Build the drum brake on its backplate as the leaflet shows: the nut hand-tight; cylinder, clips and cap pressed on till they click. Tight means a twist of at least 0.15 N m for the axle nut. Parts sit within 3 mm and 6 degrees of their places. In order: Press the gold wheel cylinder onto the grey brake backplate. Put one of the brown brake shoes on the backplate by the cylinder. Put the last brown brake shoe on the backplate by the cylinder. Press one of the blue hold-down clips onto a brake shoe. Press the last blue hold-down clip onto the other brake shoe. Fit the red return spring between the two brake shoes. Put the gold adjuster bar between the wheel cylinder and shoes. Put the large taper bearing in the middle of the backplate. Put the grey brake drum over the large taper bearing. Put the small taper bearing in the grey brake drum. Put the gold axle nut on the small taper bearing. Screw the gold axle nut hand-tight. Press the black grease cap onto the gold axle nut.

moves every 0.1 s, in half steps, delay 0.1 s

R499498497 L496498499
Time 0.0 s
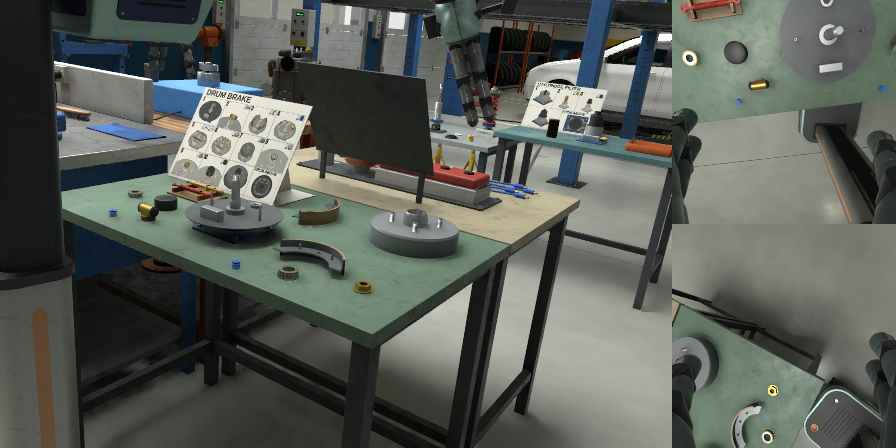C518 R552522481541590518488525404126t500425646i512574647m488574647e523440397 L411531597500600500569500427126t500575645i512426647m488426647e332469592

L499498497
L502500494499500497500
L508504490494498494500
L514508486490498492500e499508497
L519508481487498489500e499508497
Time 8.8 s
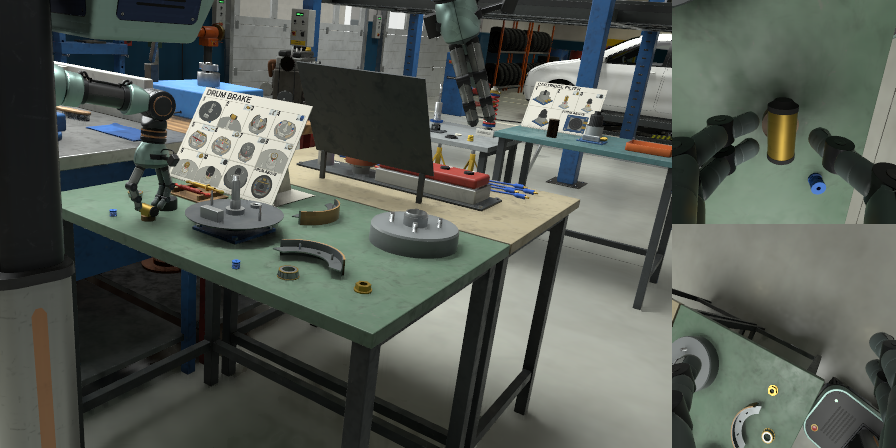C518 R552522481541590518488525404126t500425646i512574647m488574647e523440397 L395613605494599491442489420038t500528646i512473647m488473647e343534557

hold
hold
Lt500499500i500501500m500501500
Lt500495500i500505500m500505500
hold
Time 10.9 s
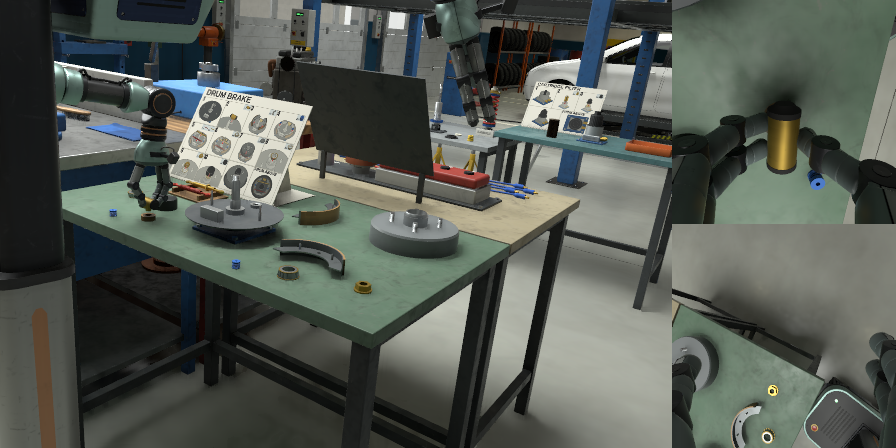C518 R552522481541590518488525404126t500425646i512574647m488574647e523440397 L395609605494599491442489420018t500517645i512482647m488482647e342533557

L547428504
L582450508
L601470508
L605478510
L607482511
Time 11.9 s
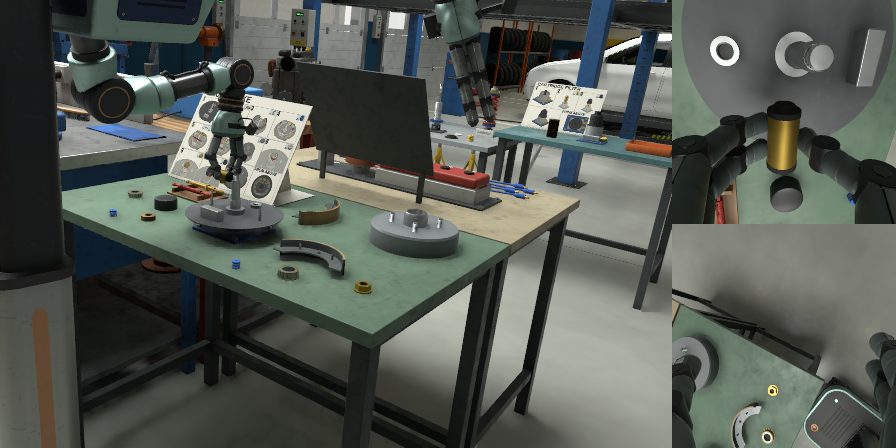C518 R552522481541590518488525404126t500425646i512574647m488574647e523440397 L438591610494599491442489419017t500517645i512482647m488482647e386543560

L582518508
L559542506
L531550503
L508542501
L498524499
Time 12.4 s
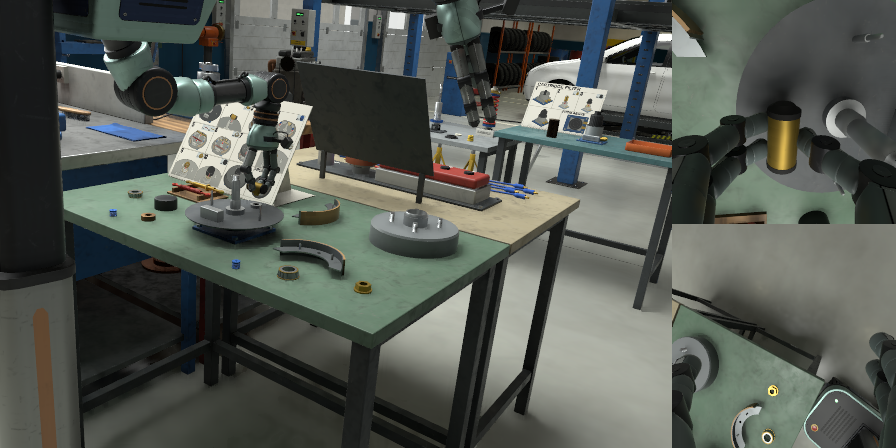C518 R552522481541590518488525404126t500425646i512574647m488574647e523440397 L458599612493599491442488420017t500517645i512482647m488482647e406539560

hold
R497498497
hold
L497500501
L496506501503500499500
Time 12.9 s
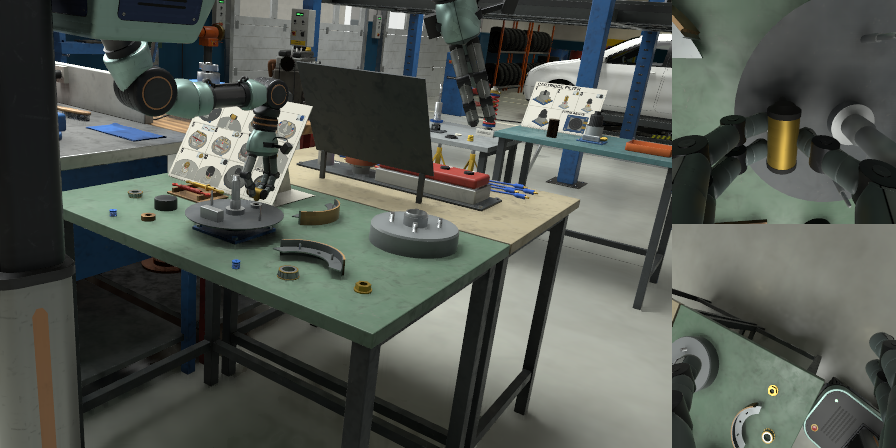C518 R552522481541590518488525404126t500425646i512574647m488574647e523440397 L458601612493599491442489419017t500517645i512482647m488482647e406539560

L496512501503500497500
L496516499
L496514499t500472485i500525488m500525488
L498508499
hold
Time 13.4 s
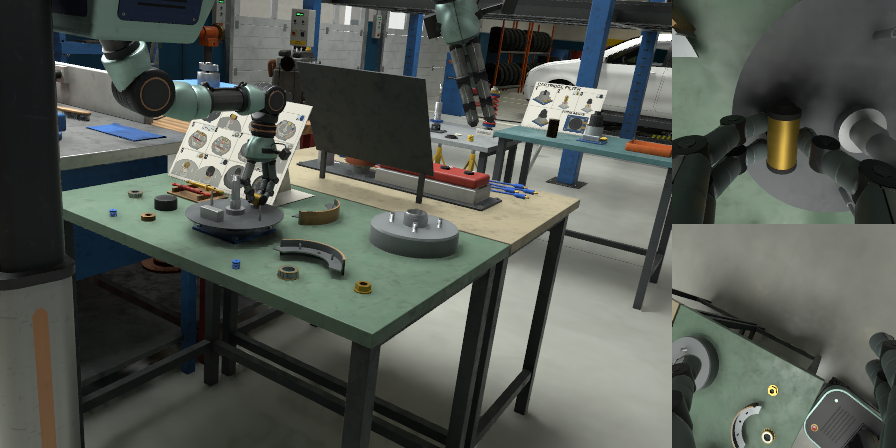C518 R552522481541590518488525404126t500425646i512574647m488574647e523440397 L458605612495600493442491419018t500517645i512482647m488482647e405540559

hold
L498506499
L498512499
L496518499
L496524499
L496524499
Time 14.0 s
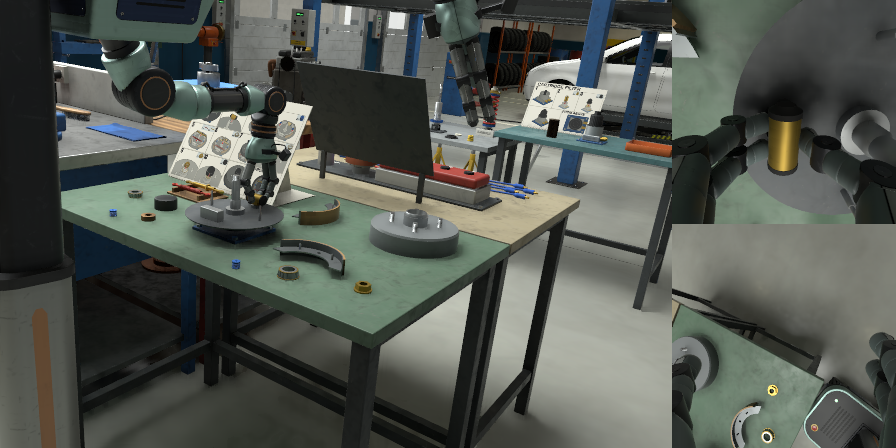C518 R552522481541590518488525404126t500425646i512574647m488574647e523440397 L458605612495600493442492419017t500518645i512483646m488483646e406539560

Lt500470484i500523490m500523490
hold
hold
L496512499
L496504499
L496498499
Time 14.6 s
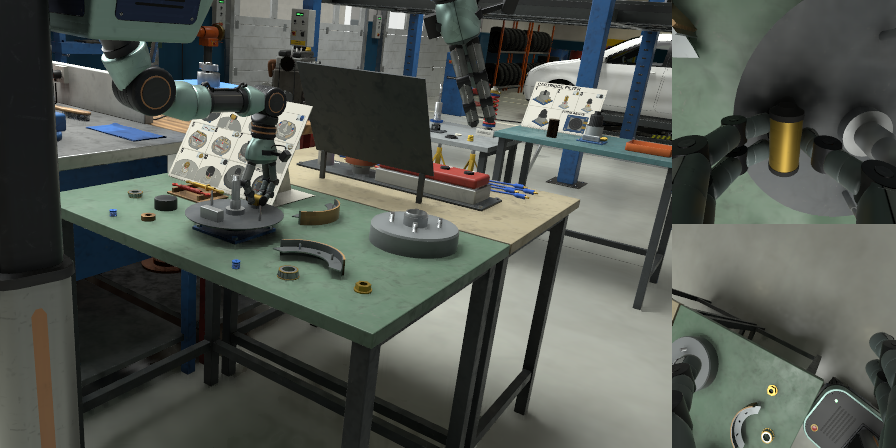C518 R552522480541590518488525404126t500425646i512574647m488574647e523440397 L458606612495600494442492419017t500518645i512484645m488484645e406539560

L498492499
L499492497
hold
hold
hold
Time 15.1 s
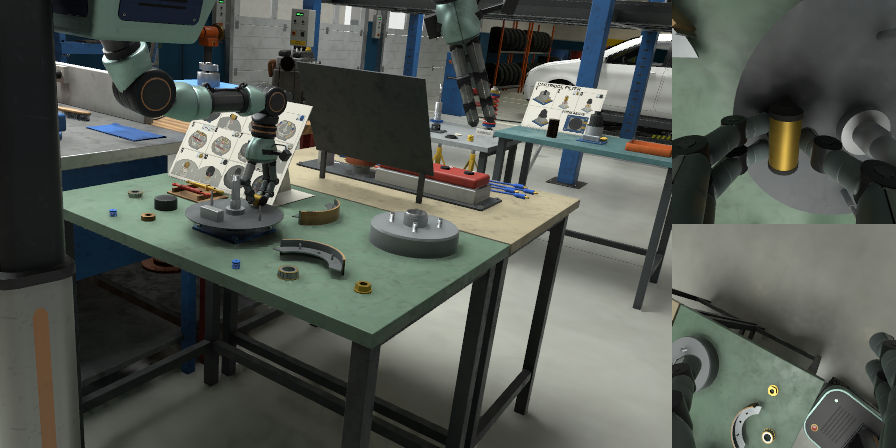C518 R552522481541590518488525404126t500425646i512574647m488574647e523440397 L458605612495600493442491419018t500518645i512483646m488483646e406540559

L498494499t500476489i500518493m500518493
Lt500492497i500506498m500506498
Lt500501500i500499500m500499500
Lt500502500i500498500m500498500
Lt500503500i500497500m500497500
Lt500503500i500497500m500497500
hold
Lt500502500i500498500m500497500
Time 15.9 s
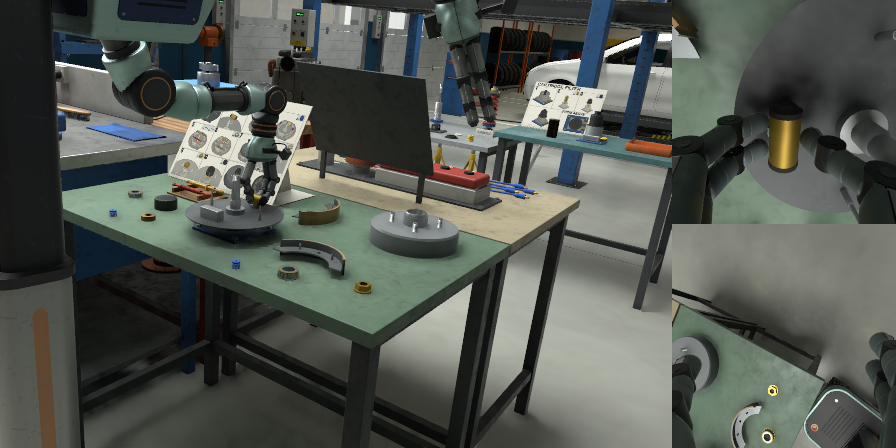C518 R552522481541590518488525404126t500425646i512574647m488574647e523440397 L459605612495600493442491419025t500522645i512480646m488480646e406539560

Lt500502500i500498500
Li500498500m500498500
L498496499
L498484499
L498472499
L496468499
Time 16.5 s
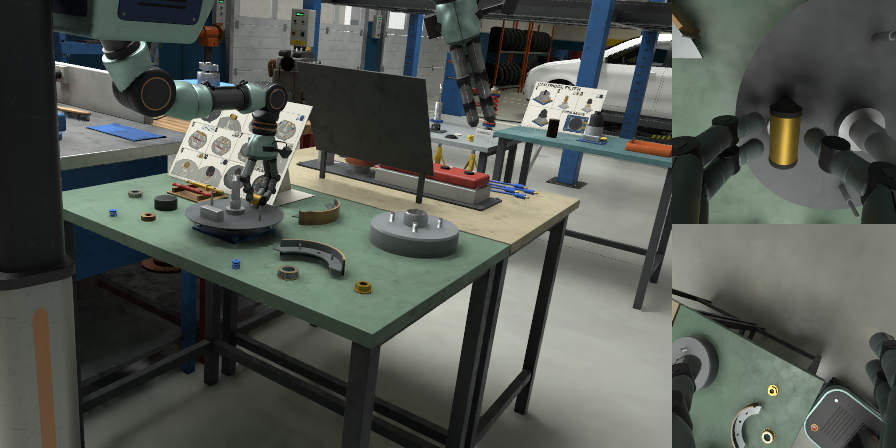C518 R552522481541590518488525404126t500425646i512574647m488574647e523440397 L459603612495600493442491419031t500525645i512477646m488477646e406539560

L496472499
L496482499
hold
hold
hold
L506484502504508501500t500496500i500504500m500504500
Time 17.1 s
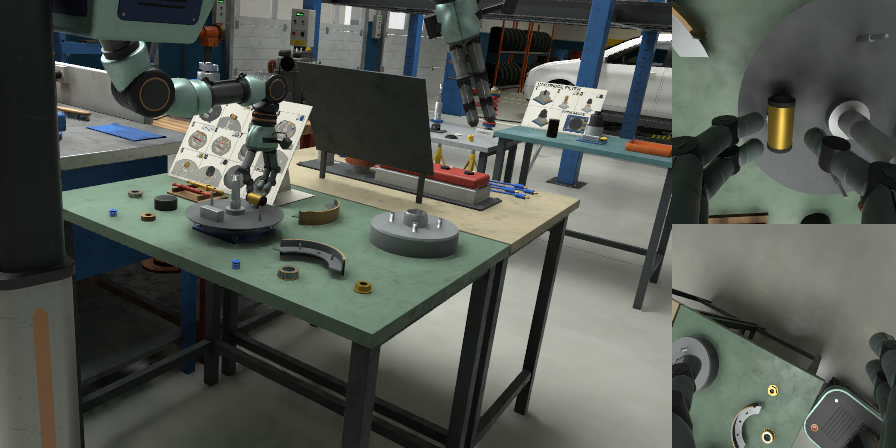C518 R552522481541590518488525404126t500425646i512574647m488574647e523440397 L458598612495600493442491419031t500525645i512477646m488477646e405540560

L512470502506516500500
L522476504508524501500t500496500i500504500m500504500
L526492505512532502500
L528502506512534502500t500488496i500509498m500509498
L528506506513534500500t500496499i500502499m500502499
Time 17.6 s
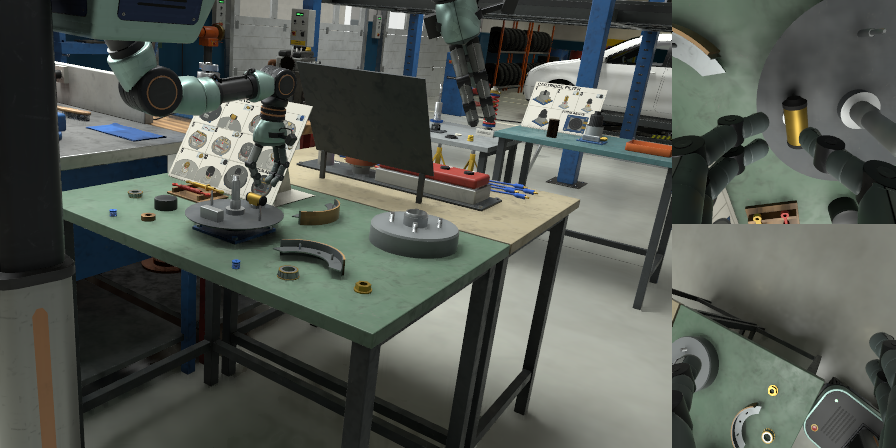C518 R552522481541590518488525404126t500425646i512574647m488574647e523440397 L464595613493600502427496432022t500520645i512481646m488481646e409539558

L528506506515534501500t500488495i500509497m500509497
L528506506514536503500t500505502i500497501m500497501
L528506506514536503500
L528506506513536500500
L528508506513536500500
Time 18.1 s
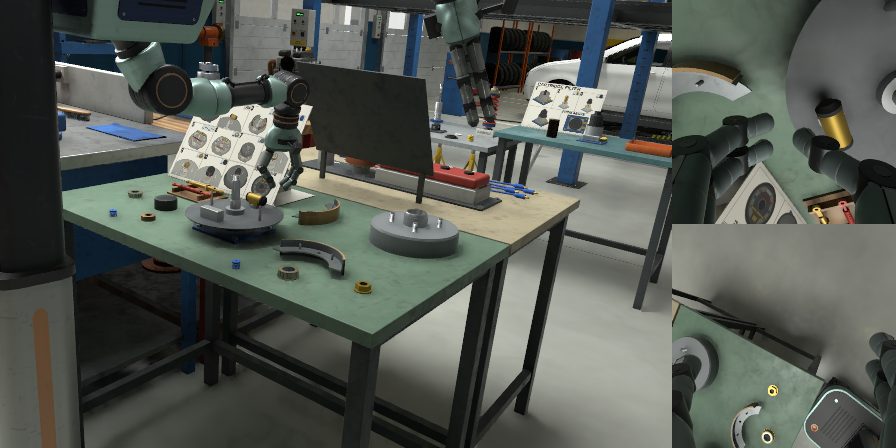C518 R552522481541590518488525404126t500425646i512574647m488574647e523440397 L472597615493599516409501459016t500517645i512483646m488483646e415538554

L525506507513534500500
L526506505515534501500
L526506505515534501500
L527506508513534500500
L527506508513536500500
